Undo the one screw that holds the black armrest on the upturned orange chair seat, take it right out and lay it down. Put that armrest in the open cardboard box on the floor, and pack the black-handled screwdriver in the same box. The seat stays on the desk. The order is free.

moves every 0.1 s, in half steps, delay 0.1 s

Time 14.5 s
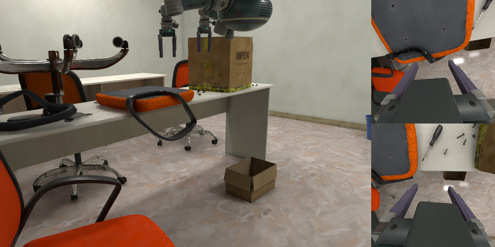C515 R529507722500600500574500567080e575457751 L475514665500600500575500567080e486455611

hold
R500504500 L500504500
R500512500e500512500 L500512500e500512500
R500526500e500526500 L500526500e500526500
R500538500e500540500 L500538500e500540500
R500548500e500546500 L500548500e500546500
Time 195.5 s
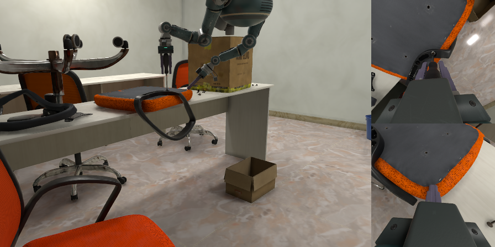C515 R501563703429571499498500600000e593494702 L473535654500600500595500530030e524486672

L496498497499376503500e502502499
L496498497498376501500e501502497
L495498498498372501500e501502497
L495498498499374503500e502500499
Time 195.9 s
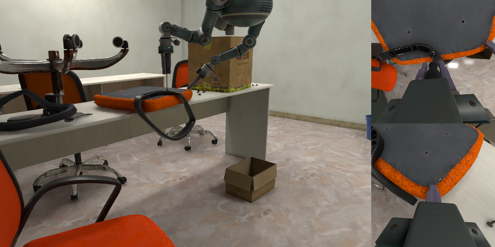C515 R501563703429571499498500600000e593494702 L473535654501600500541500591030e524486671

L495498498499374503500e503500501
L495498498499374503500e504502500
L495498498499372503500e503502501
L495498498497372504500e504500503
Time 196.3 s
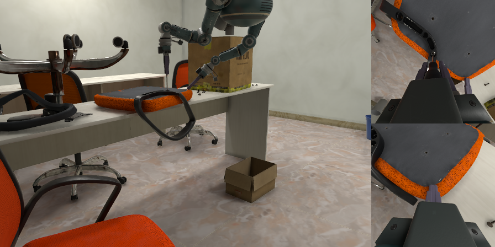C515 R501563703429571499498500600000e593495702 L473535655501600500457500590030e524486671

L495498498497374504500e504498503
L494498496497374504500e503498501
L494498496499374503500e501498502
L494498496499372503500e501500502
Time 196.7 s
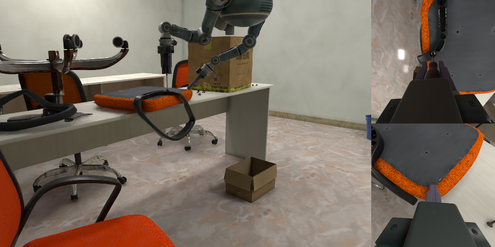C515 R501563703429571499498500600000e593494702 L473535655501600500404501526030e524486671

L494498496497374504500e502500504
L494498496497374504500e502500504
L494498496497374504500e502498504
L495496494497386504500e503498501
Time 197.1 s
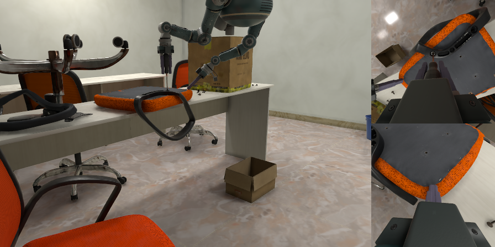C515 R501563703429571499498500600000e593495702 L473535655501600501417501444030e523486672

L496492496497448504500e502502495
L496486496496522502500e502510486
L496486497498584501500e502518472
L497494499500614500500e501524462
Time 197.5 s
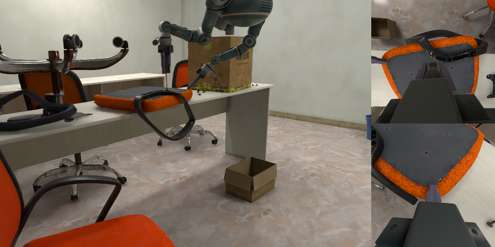C515 R501563703429571499498500600000e593494702 L472534654500600499430499429030e524487669

L497498499500624500500
L500500500499628498500
L500498500499630498500e500512473
L499500498502630499500e500504491
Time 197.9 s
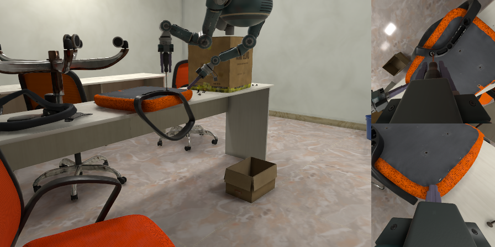C515 R501563703429571499498500600000e593494702 L473533654500600499400500506030e525492662

L497498499502628499500e499500503
L498498496500630500500e500500500
L497498499498630501500e500500500
L496498497498630501500e500500500
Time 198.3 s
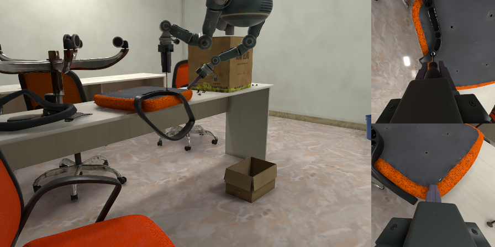C515 R501563703429571499498500600000e593494702 L473533654500600500441500581030e525492662

L499498498497630499500e499500503
L498498496500630500500e498498501
L497500499500630500500e500500500
L496498497500628500500e500500500
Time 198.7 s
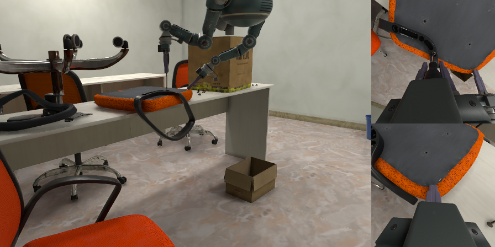C515 R501563703429571499498500600000e593494702 L473533654500600500526500597030e525492662

L496498497498628501500e500500500
L496498497498630501500e500500500
L497498499498630501500e500500500
L497498499500630500500e500500500
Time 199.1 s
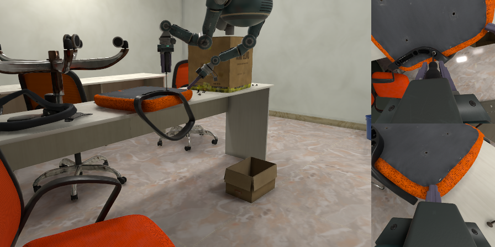C515 R501563703429571499498500600000e593495702 L473533654499600500591501541030e525492662

L497498499500630500500e498500501
L496500497500626500500e500500500
L498500501498602501500e503502496
L501502502498572501500
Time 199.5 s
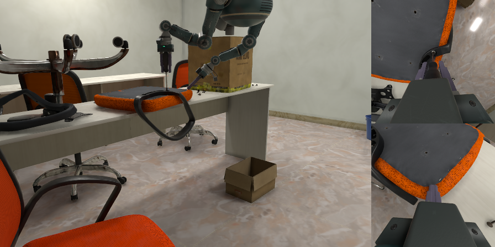C515 R501563703429571499498500600000e593494702 L473533654500600500591500458030e524492662

L501504502500538500500
L497504499500516500500e500500500
L494502496
L493500495
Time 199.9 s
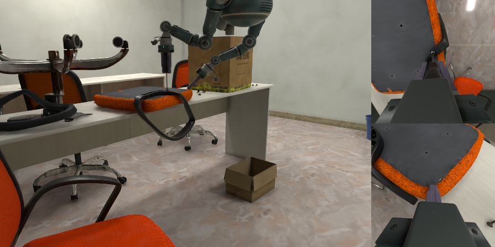C515 R501563703429571499498500600000e593494702 L473534654500600500578500437030e525492661

L494500492
L494502492
hold
hold
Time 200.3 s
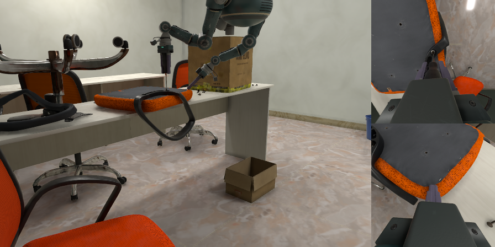C515 R501563703429571499498500600000e593494702 L472535653500600500578500437030e524492660

hold
L498492501
L498488501
L499490503e499496512
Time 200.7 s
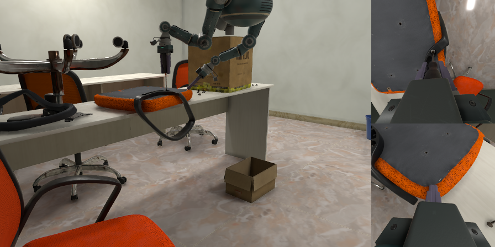C515 R501563703429571499498500600000e593494702 L472534654500600500578500437030e524492660

L501498502
L501504502
L499506498
hold
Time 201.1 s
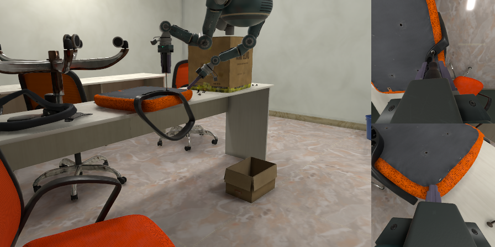C515 R501563703429571499498500600000e593495702 L472534654500600500578500437030e525492662

L498500501
L502500504
hold
L502500504
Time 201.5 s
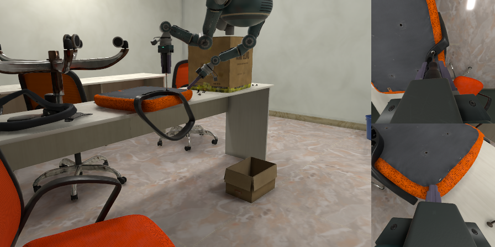C515 R501563703429571499498500600000e593495702 L473534654499600499578500437030e525492662

L502500504
L502502504
hold
hold
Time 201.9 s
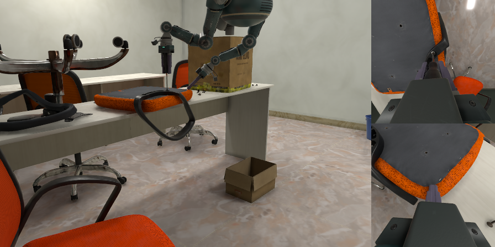C515 R501563703429571499498500600000e593495702 L473535655499600499578500437030e526492662

hold
L496500497502486499500
L495500494502466499500
L494498492502430499500
L496498496500398500500
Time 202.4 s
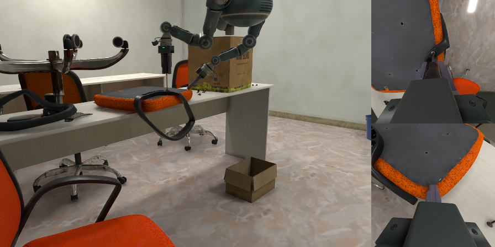C515 R501563703429571499498500600000e593495702 L473535654500600500586500449030e525491664

L496498496498380501500
L496498497498376501500
L496498497499372503500e498482528
L496498497499374503500e502492513
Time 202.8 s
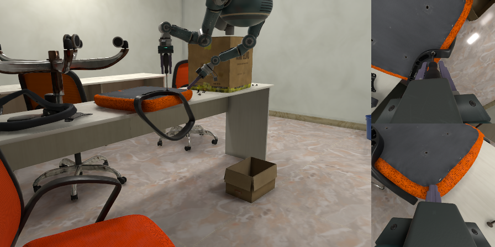C515 R501563703429571499498500600000e593494702 L473535654501600500596499528030e524486671

L496498497499374503500e503500501
L495498498498374501500e502502499
L495498498498374501500e501502497
L495498498499374503500e502502499
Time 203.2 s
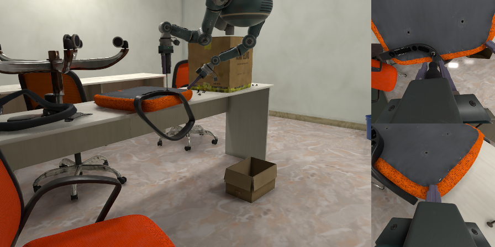C515 R501563703429571499498500600000e593495702 L473535654501600500541500591030e524486671

L495498498499374503500e504500500
L495498498499372503500e504500503
L494498496499374503500e502498504
L494498496497374504500e502500504
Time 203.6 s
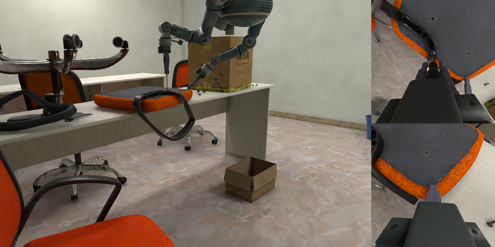C515 R501563703429571499498500600000e593495702 L473535655501600500458500591030e524486672

L494498496497372504500e504498503
L494498496497372504500e504502498
L494498496497372504500e504502498
L494498496497374504500e502502499
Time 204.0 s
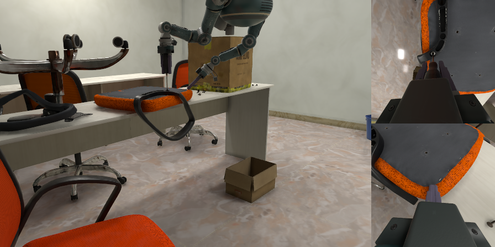C515 R501563703429571499498500600000e593494702 L473535655501600501404501526030e524486672

L494498496497372504500e501498502
L495498494499374503500e501498502
L495498494499372503500e501498502
L496496496496386502500e502500504
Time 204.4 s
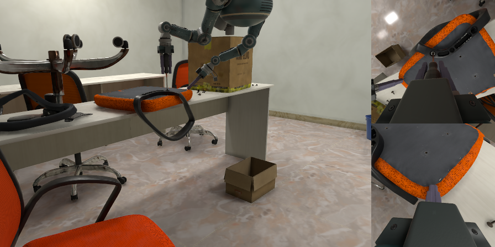C515 R501563703429571499498500600000e593494702 L473535655501600501417501444030e523486672

L494492496496448502500
L496486496496522502500
L497486499498584501500
L498494501500614500500
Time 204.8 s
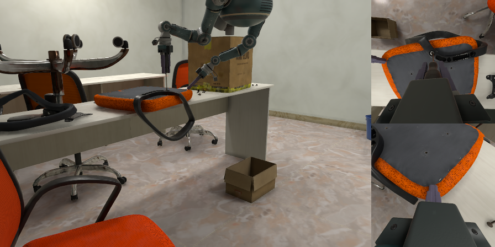C515 R501563703429571499498500600000e593495702 L472533654500600499431499428030e524487670

L497498499500626500500
L499500498500630500500
L499498498500630500500e501514470
L499498498499628498500e499504489
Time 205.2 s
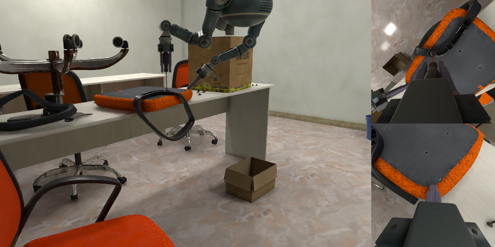C515 R501563703429571499498500600000e593495702 L472533654499600499400499505030e525491662

L498498501499628498500e497500499
L497498499500628500500e500500500
L499498498500628500500e500500500
L499498498500630500500e501498502
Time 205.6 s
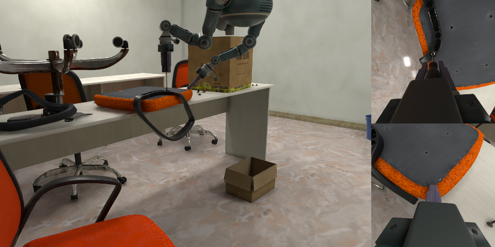C515 R501563703429571499498500600000e593495702 L473533654499600500441500581030e525491662

L499500498499630498500e500500500
L496500497499628498500e498500501
L496498497498630501500e500500500
L496498497498630501500e501500502
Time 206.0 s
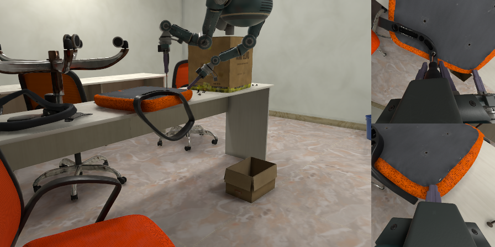C515 R501563703429571499498500600000e593495702 L473533654500600500524500597030e524491662

L499498498500630500500e501500502
L497498499500628500500e500500500
L497498499500630500500e500500500
L496498497498632501500e500500500
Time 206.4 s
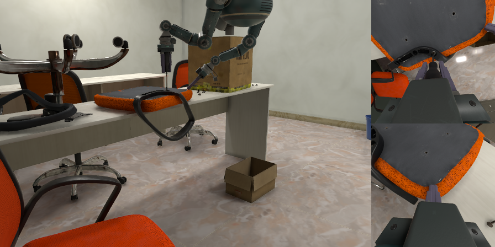C515 R501563703429571499498500600000e593494702 L473533654500600500591500542030e524491662

L496498497498630501500e500500500
L497498499500624500500e500500500
L498502501500602500500e503502496
L501504502500572500500
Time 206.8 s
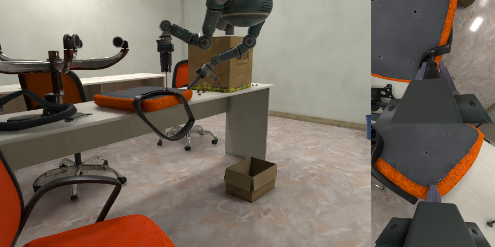C515 R501563703429571499498500600000e593494702 L473533654500600500591500458030e524492662

L500504500500538500500
L499504498
L494500496500502500500
L492500493
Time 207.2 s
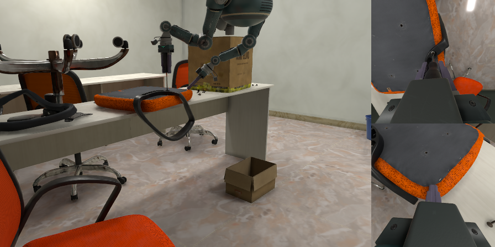C515 R501563703429571499498500600000e593494702 L473534654500600500578500438030e525492660

L492500493
L491500491
hold
hold
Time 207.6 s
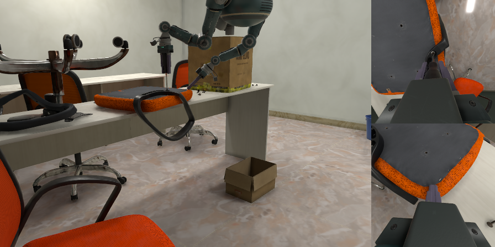C515 R501563703429571499498500600000e593494702 L472535654501600501578500437030e523492660

hold
L496500496496486504500
L499500498496466504500e510494524
L498498501497430504500
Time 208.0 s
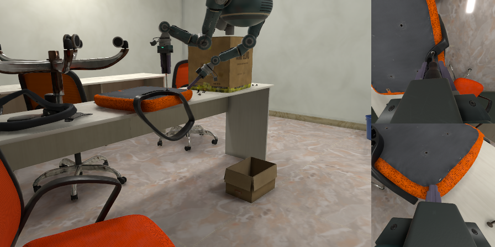C515 R501563703429571499498500600000e593494702 L473535654501600501581500442030e524492661

L497498499496396502500
L496498497498378501500
L496498497501374502500
L496498497499374503500e499480530
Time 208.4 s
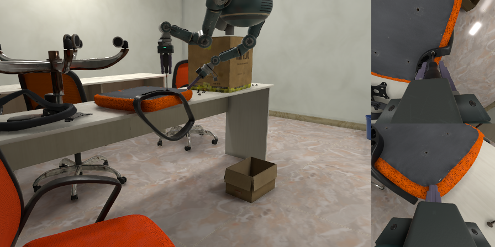C515 R501563703429571499498500600000e593495702 L473535654501600500600499507030e524488670

L496498500499372503500e501488515
L495498498499374503500e502498504
L495498498499374503500e502502499
L495498498499374503500e502502499
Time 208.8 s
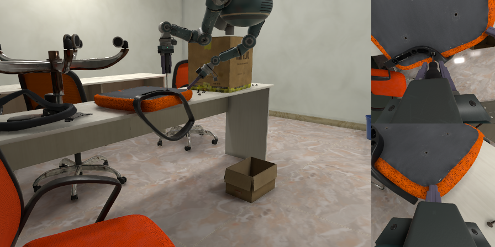C515 R501563703429571499498500600000e593494702 L473535654501600500560499580030e524486671

L495498498499374503500e503500501
L494498496499374503500e502500504
L492498497497374504500e503500501
L494498496497374504500e504502498
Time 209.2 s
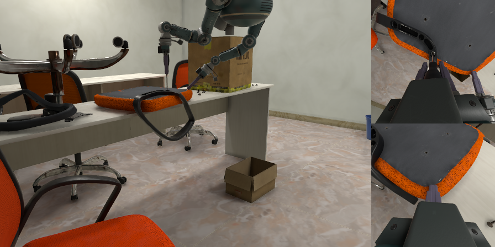C515 R501563703429571499498500600000e593495702 L473535655501600501478500597030e523486672

L494498496497374504500e504502500
L493498495497374504500e504500503
L494498496497374504500e504500503
L493498495497374504500e505500502
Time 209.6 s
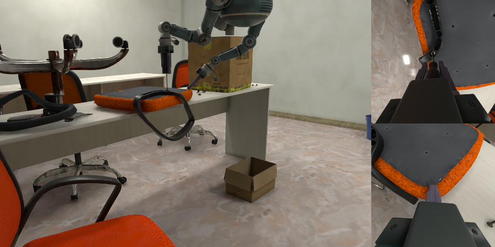C515 R501563703429571499498500600000e593495702 L473535655501600501411501546030e523486672

L495498494496374502500e505500502
L495498494496374502500e504498503
L495498494496374502500e504500503
L496498496496372502500e504502500
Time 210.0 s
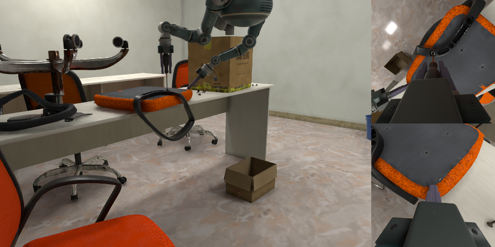C515 R501563703429571499498500600000e593494702 L473535655501600502407501463030e523485672

L496496496496386502500e504502498
L496492496496448502500
L496486496496522502500
L496486497498584501500
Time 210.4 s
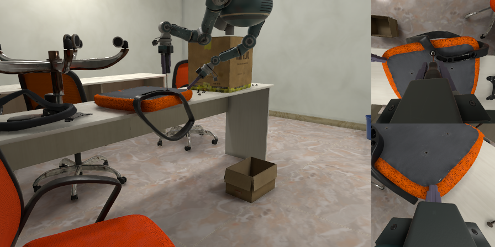C515 R501563703429571499498500600000e593494702 L472534654500600500440500420030e524486671

L499494498500614500500e503528456
L499498498499628498500
L500500500499628498500e501520462
L498498501500628500500e500508482
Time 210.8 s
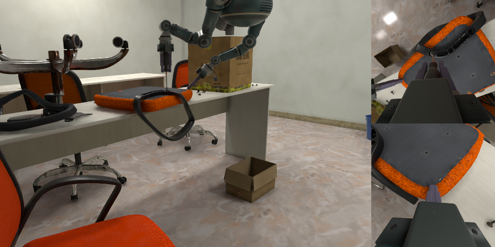C515 R501563703429571499498500600000e593495702 L472533654500600499401500484030e524491663

L497498499500630500500e502502495
L497498499500630500500e500500500
L497500499500630500500e499500503
L499500498500630500500e499500503
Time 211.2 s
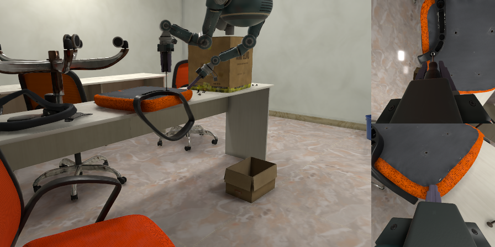C515 R501563703429571499498500600000e593495702 L473533654500600500425500566030e524491662

L499498498500630500500e500500500
L499498498497630499500e500498500
L497498499498630501500e498498501
L497498499500630500500e498500501
